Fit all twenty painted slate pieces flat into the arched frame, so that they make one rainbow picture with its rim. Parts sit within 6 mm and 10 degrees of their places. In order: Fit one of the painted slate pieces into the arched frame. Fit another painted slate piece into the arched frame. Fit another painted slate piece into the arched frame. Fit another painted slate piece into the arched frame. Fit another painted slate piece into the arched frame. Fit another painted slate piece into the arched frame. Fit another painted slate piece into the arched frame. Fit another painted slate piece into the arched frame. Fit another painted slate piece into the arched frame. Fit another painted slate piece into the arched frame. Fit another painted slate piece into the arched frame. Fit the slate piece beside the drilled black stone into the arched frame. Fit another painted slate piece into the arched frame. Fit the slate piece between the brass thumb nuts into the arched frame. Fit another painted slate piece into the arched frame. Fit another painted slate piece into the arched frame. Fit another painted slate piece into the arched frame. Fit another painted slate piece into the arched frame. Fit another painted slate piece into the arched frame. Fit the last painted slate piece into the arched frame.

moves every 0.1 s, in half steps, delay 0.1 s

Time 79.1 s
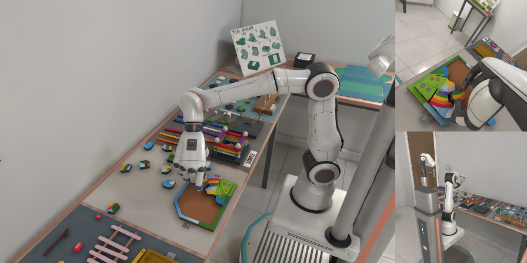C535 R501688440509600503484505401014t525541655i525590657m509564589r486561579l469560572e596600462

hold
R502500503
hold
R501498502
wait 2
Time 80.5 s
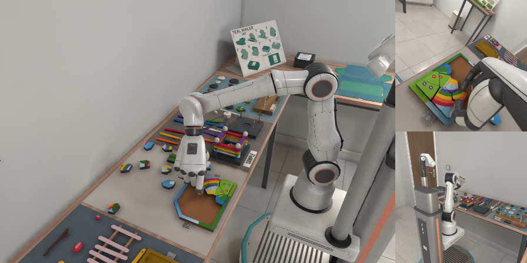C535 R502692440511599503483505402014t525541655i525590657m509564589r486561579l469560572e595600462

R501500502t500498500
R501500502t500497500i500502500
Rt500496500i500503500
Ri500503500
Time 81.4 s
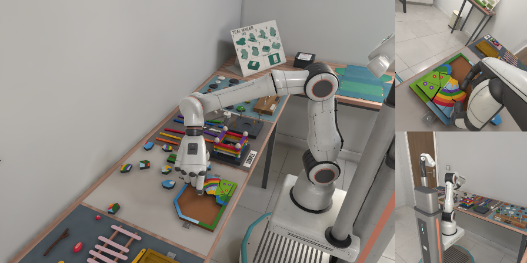C535 R502692440510599503483505402022t524535655i525594657m509564589r486561579l469560572e595600462

R497474505i499506499m500499507r500496504l500499502
R487472513498502501500t500499499m500499508r500497509l501497507
R464476528498506501500m500500509r500498507l502495507
R442484543497510502500t500501500m500500508l501498507
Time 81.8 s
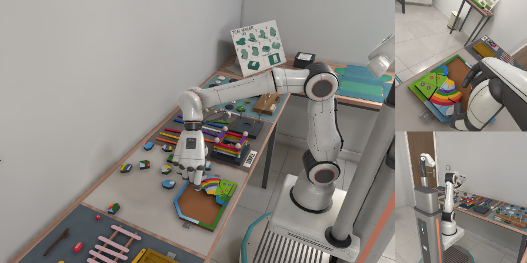C535 R500687442510599503482504402027t523533655i524599656m509562597r486557586l469557577e595600463

R423494558494512502500m500499507r500500503
R414500565495514504500r500500503l500501504
R412506567495514504500r500500503
R416510561497514505500m500500501r500500503
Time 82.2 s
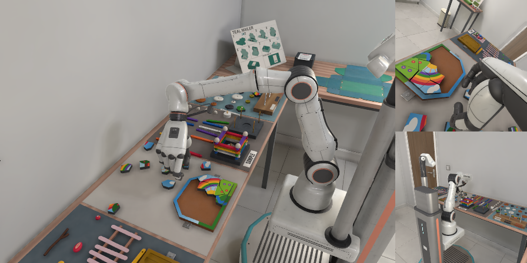C535 R483685454509600498473501404026t523533655i524600656m509562604r486557590l469556583e582604467

R428516554497512505500r500500503l501499501
R444520542498510504500
R465520527499506506500
R483514514
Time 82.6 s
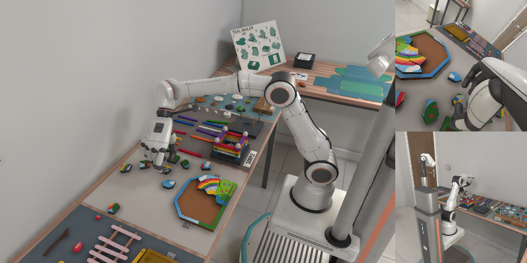C535 R468689465507600495465498406026t523533655i524600656m509562605r486557594l470555584e569612473

R494506505500502503500
hold
hold
R503498500501500502500
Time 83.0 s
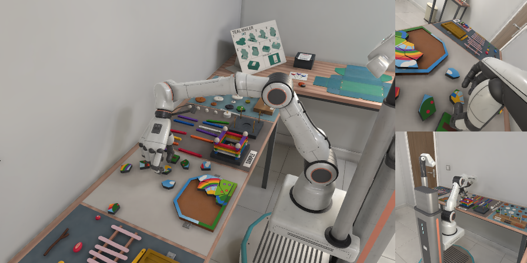C535 R466691466506600494464497407026t523533655i524600656m509562605r486557594l470555584e567613474

hold
R503500500
R501506502
R501512502
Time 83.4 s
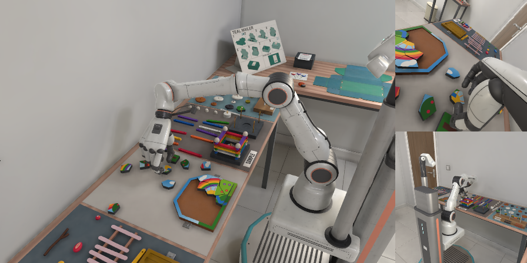C535 R466692466505600495464497407026t523533655i524600656m509562605r486557594l470555584e568613474

R503514500
R503510500t501504500i500498500
R503504500t501506500i500495501
Rt501506500
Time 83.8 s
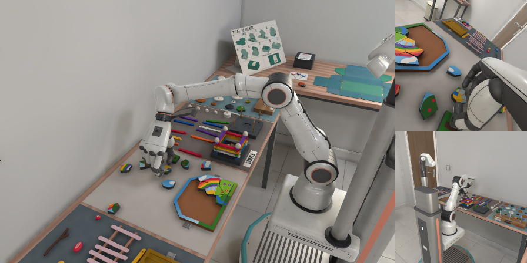C535 R466694466505600495464497407023t524535655i524599656m509562605r486557594l470555584e567613474

Ri500495500
Ri501494500
Rt500500498i501496498m500500499r500500499
Rt500505497i502492496m500500496r500500496l500501497
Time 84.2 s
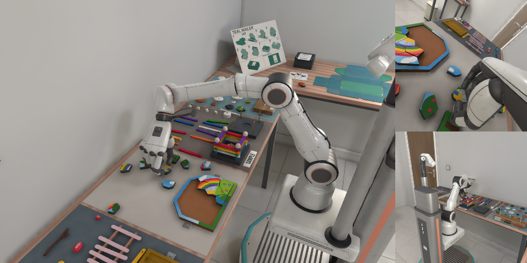C535 R466694466505600495464497407018t525538656i524594658m509562605r486557594l470555584e567613474

Rt500510496i501490495m500499495l501501496
Ri501491496m500500495r500500496
Rt501512496i502489496m500500495r500500496l501501496
R503490500m500500496r500500496
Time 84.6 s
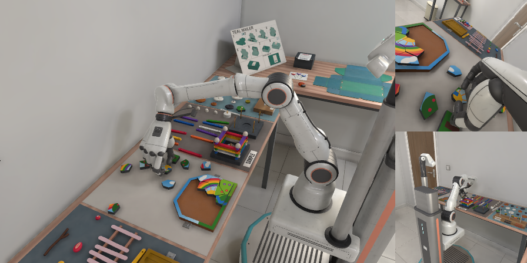C535 R466695466505600495464497407019t524537655i524594656m509561599r486557589l470556581e567613474

R503480500m500500496r500501496l500501497
R506472495500498500500t500512496m500500496r499501496l500501497
R514470486500494500500m500500496r499501496l500501497
R534468468502486499500m500501496r499501496l500501497
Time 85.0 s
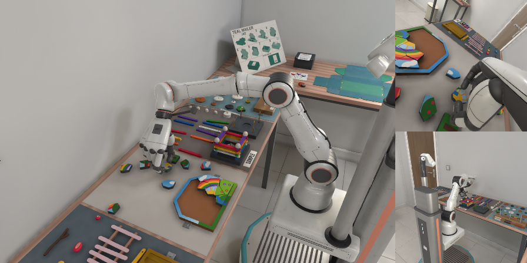C535 R467691465505600495465497406019t525537655i525594657m509561594r486558584l470558576e568613474

R550470450502478499500
R566478432503472500500m500502498r500502498l500501498
R578488421503466500500
R586494415503464498500
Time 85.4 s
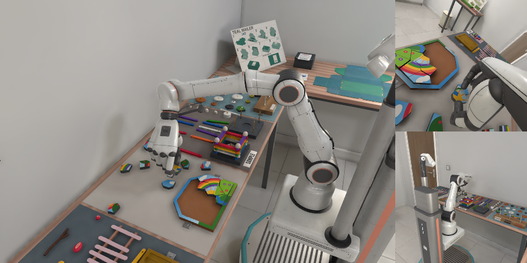C535 R478686453505600498482499402019t525537655i525594657m509563590r486559580l469559573e574608469

R584498416502464496500m500501499r499502499
R582498417500466497500
R579498422502468499500
R569500433502472499500
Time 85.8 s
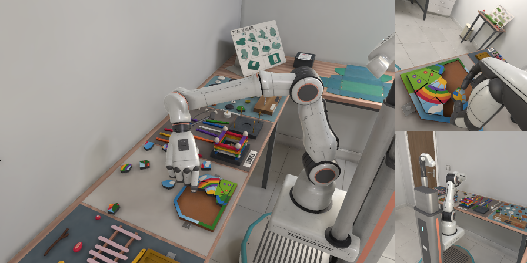C535 R496686435505600502509501400020t525537655i525594657m509564589r485561580l469559573e584603463

R558502444500476497500
R540508461499482496500
R527512476499490498500
R513510490499496498500
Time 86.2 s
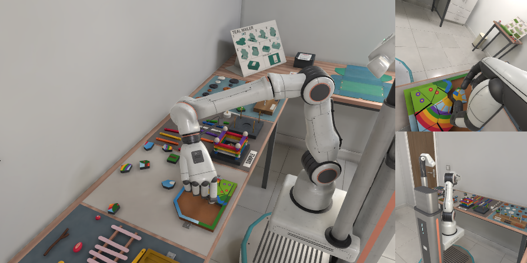C535 R506687424505600504524503403020t525537655i525594657m509564589r485561580l469559573e590601459

hold
hold
R503498500
R503498500499500498500
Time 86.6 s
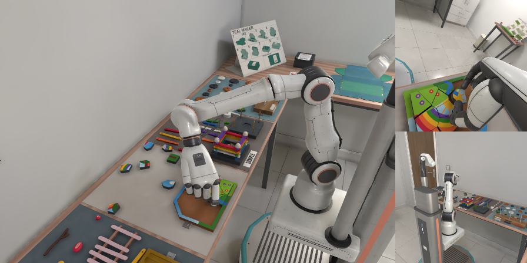C535 R507688424506600504525502403020t525537655i525594657m509564589r485561580l469559573e590601459

R501506502502498496500
R500514503503498495500
R498516501502498496500
R501512502
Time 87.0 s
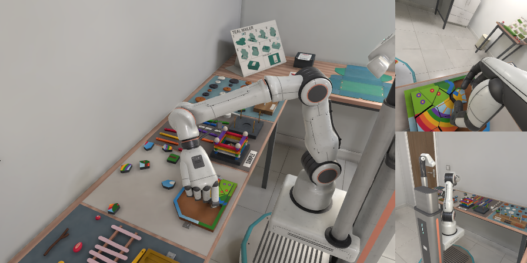C535 R507690424509599505526503404020t525537655i525594657m509564589r485561580l469559573e588602458

R505508503
R505504503t501509497i501492497
R504502505t500503499i500497499
Rt500499500i500501500
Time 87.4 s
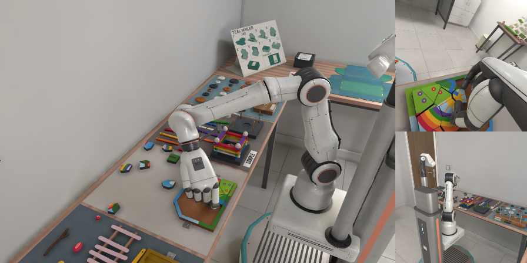C535 R508692424509599505527503404020t525537655i525594657m509564589r485561580l469559573e587602458

Ri500501500
R503500500t500497500i500502500
Rt500496500i500503500
Rt500495501i500503500
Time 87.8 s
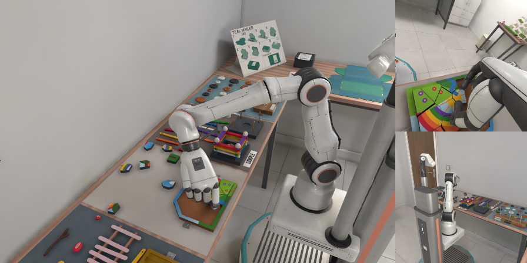C535 R508692424509599505527503404022t525536654i524596657m509564589r485561580l469559573e588602459

Rt499496501
hold
R501498502t499497501
R501492502r501500500l499500500
R500482503t500504500i500497499m499497516r501496514l501496512
